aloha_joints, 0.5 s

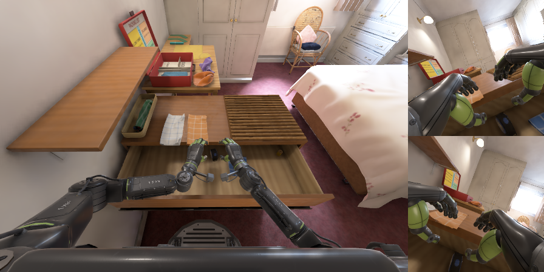R joints 0 24 -32 103 -36 -19 75, 497 -91 719, 59 38 -71, 77 1 64, 56, tips 15 11 124, 21 82 125, 4 82 125, -13 83 122, -28 85 109. L joints 39 27 -89 97 -45 -57 118, 496 -7 717, 59 -37 -71, -77 0 -64, 56, tips 15 -11 124, 21 -82 125, 4 -82 126, -13 -83 122, -28 -85 109. Torso joints 343. Base. Head 0 50. Camera 98 0 1307, 64 0 -77, 0 -100 0
[0.681, 0.477, -1.551, 1.698, -0.794, -0.997, 2.055, 0.58, 0.015, -0.011, 0.124, 0.021, -0.082, 0.125, 0.004, -0.082, 0.126, -0.013, -0.083, 0.122, -0.028, -0.085, 0.109, 0.008, 0.423, -0.560, 1.793, -0.630, -0.327, 1.316, 0.58, 0.015, 0.011, 0.124, 0.021, 0.082, 0.125, 0.004, 0.082, 0.125, -0.013, 0.083, 0.122, -0.028, 0.085, 0.109, 0.343, 0.000, 0.000, 0.000, 0.000, 0.873]

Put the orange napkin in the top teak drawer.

[0.686, 0.585, -1.553, 1.698, -0.895, -0.940, 2.167, 0.60, 0.015, -0.010, 0.124, 0.021, -0.083, 0.125, 0.004, -0.083, 0.126, -0.013, -0.083, 0.122, -0.028, -0.086, 0.109, 0.020, 0.250, -0.545, 1.706, -0.768, -0.285, 1.291, 0.60, 0.015, 0.011, 0.124, 0.021, 0.083, 0.125, 0.004, 0.082, 0.125, -0.013, 0.084, 0.122, -0.028, 0.085, 0.109, 0.344, 0.000, 0.000, 0.000, -0.002, 0.874]
